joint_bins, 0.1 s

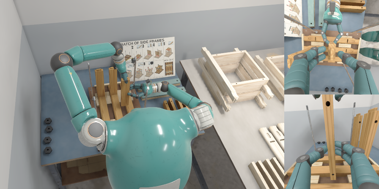R joints 38 38 -39 83 141 -56 -6, 448 -15 204, -1 100 1, 100 1 0, 13, tips 0 -16 145, 12 13 146, -12 14 146. L joints 120 47 -99 97 121 -63 66, 446 11 332, 1 -22 -98, -100 -2 -1, 29, tips 0 24 145, 12 -22 146, -12 -23 147. Torso joints 484. Base. Camera -523 226 1360, 62 -21 -76, -25 -97 7

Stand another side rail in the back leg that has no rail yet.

128 128 128 128 128 128 128 0 128 128 128 128 128 128 128 128 128 127 127 128 128 127 129 128 44 128 127 128 128 129 128 128 129 128 128 128 128 128
